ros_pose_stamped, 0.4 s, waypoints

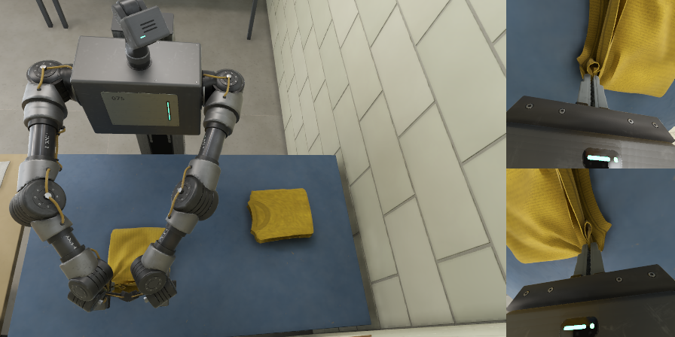R 604 -116 834, -22 6 -97, 98 -1 -22, 3. L 605 50 835, -22 -6 -97, -98 0 22, 3. Base. Camera 787 159 2075, -44 17 -88, 7 99 15
right_pose: {position: {x: 0.6037, y: -0.1163, z: 0.8343}, orientation: {x: -0.707, y: -0.698, z: 0.057, w: 0.099}}
right_gripper: {position: 0.0033}
left_pose: {position: {x: 0.6048, y: 0.0501, z: 0.8348}, orientation: {x: 0.704, y: -0.701, z: -0.057, w: 0.099}}
left_gripper: {position: 0.0033}
base: {forward: 0.0000, left: 0.0000, turn_left: 0.000}

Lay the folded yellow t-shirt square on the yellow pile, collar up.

right_pose: {position: {x: 0.6043, y: -0.1170, z: 0.8297}, orientation: {x: -0.705, y: -0.701, z: 0.056, w: 0.095}}
right_gripper: {position: 0.0000}
left_pose: {position: {x: 0.6053, y: 0.0491, z: 0.8301}, orientation: {x: 0.702, y: -0.704, z: -0.059, w: 0.094}}
left_gripper: {position: 0.0018}
